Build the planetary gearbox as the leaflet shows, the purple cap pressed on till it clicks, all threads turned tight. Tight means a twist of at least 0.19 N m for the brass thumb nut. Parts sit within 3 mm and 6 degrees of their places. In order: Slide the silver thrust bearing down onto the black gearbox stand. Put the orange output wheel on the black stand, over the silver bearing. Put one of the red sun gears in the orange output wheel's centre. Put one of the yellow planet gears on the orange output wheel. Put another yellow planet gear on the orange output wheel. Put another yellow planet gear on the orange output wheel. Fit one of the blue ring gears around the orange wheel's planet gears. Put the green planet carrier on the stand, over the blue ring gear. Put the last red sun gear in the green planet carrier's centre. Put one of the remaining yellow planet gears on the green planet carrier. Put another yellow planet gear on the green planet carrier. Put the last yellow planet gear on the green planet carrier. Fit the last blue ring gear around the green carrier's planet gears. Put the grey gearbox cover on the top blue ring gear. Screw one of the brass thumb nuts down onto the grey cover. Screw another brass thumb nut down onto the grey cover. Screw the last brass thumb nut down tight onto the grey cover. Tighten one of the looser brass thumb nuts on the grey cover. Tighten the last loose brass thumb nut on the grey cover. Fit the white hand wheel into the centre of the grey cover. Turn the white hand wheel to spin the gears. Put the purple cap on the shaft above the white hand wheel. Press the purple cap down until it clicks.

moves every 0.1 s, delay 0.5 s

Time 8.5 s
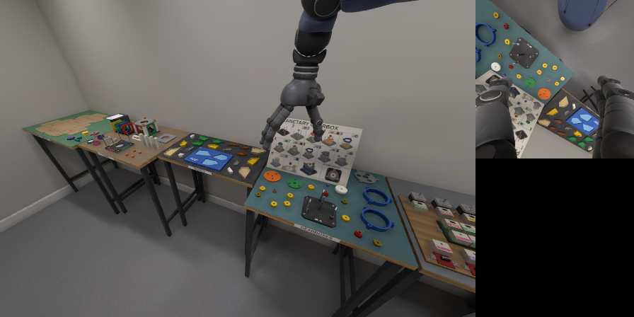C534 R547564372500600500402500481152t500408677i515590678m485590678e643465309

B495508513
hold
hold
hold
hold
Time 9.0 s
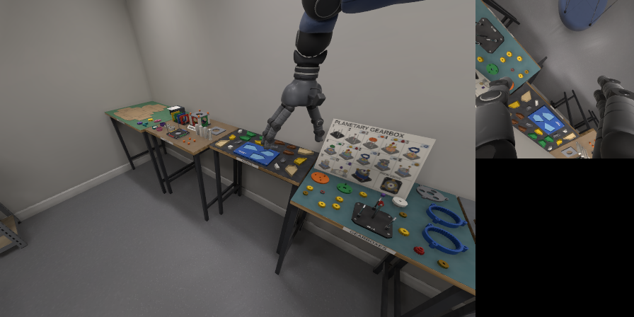C534 R548564373500600500402501481152t500408677i515590678m485590678e641465311

hold
hold
hold
hold
hold
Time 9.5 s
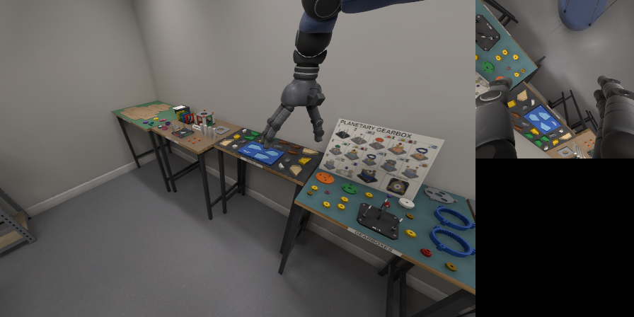C534 R547565373500600500402500481152t500408677i515590678m485590678e638465311

hold
hold
hold
hold
hold
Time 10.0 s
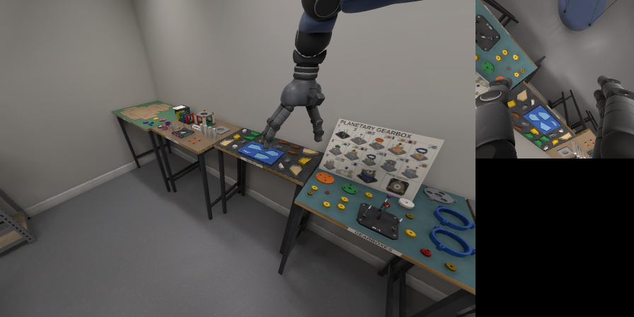C534 R547565373500600501402500481152t500408677i515590678m485590678e638465311

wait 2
R505507501500499500500t500502500i500498500m500498500e502499497
R513516504500498500500t500511500i500489500m500489500e504499493
R520523507500497500500t500512500i500488500m500488500e510507497
R524528509500496500500t500511499i500489499m500489499e516517503
R527533511501496500500t500508499i500490499m500490499e520522506
R529536511501496500500t500506500i500489500m500489500e521524506
R529536511500496500500t500506500i500488500m500488500e520525506
R529536511501495500500t500506500i500488500m500488500e519525505
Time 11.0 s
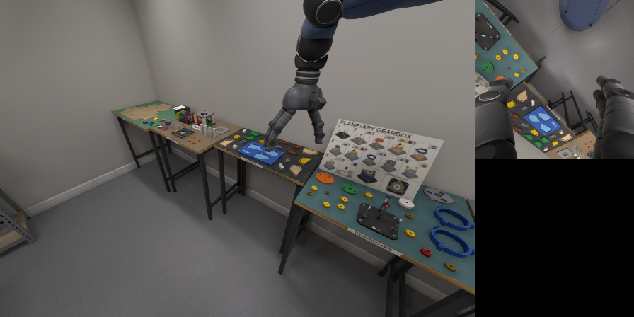C534 R550568374500600500402500480152t500412677i515586679m485586679e639464310

R530536512501495499500t500507500i500488500m500488500e518525506
R530536512501496499500t500508500i500488500m500488500
R530536512501496500500t500508500i500488500m500488500
R530536512501496500500t500509500i500488497m500488497
R530536511501495499500t500509500i500488492m500488492
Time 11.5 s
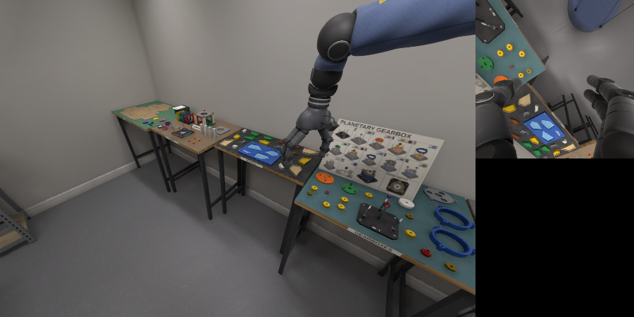C534 R565587381499600500404499472119t500426677i515568678m485568678e647475312

R530537512501495499500t500510500i500487486m500487486
R530536512501496500500t500510500i500488485m500488485e514526504
R530536512501496500500t500510498i500489490m500489490e513527505
R530535512501495499500t500512490i500490495m500490495e511524505
R530536511501496499500t500512486i500491499m500491499
